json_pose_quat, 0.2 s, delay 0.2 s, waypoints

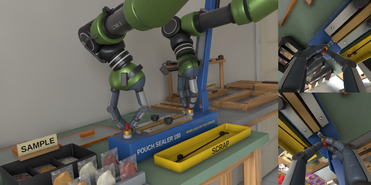R 460 -121 94, 5 -7 -100, 88 -46 8, 6, tips 0 -12 145, 12 10 146, -12 12 147. L 459 130 94, 6 5 -100, -76 -65 -8, 6, tips 0 12 146, 12 -11 147, -12 -11 147. Base. Camera -113 570 292, 75 -64 -17, -66 -75 -9
{"right": {"position": [0.460, -0.121, 0.094], "rotation": [0.042, 0.855, 0.516, 0.006], "gripper": 0.006, "thumb": [0.000, -0.012, 0.145], "index": [0.012, 0.010, 0.146], "middle": [-0.012, 0.012, 0.147]}, "left": {"position": [0.459, 0.130, 0.094], "rotation": [0.036, -0.907, 0.419, -0.016], "gripper": 0.006, "thumb": [0.000, 0.012, 0.146], "index": [0.012, -0.011, 0.147], "middle": [-0.012, -0.011, 0.147]}, "base": [0.000, 0.000, 0.000]}

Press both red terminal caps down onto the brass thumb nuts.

{"right": {"position": [0.461, -0.121, 0.097], "rotation": [0.043, 0.856, 0.516, 0.007], "gripper": 0.000, "thumb": [0.000, -0.009, 0.144], "index": [0.012, 0.008, 0.145], "middle": [-0.012, 0.008, 0.145]}, "left": {"position": [0.458, 0.131, 0.096], "rotation": [0.037, -0.907, 0.419, -0.017], "gripper": 0.000, "thumb": [0.000, 0.009, 0.145], "index": [0.012, -0.007, 0.146], "middle": [-0.012, -0.008, 0.147]}}
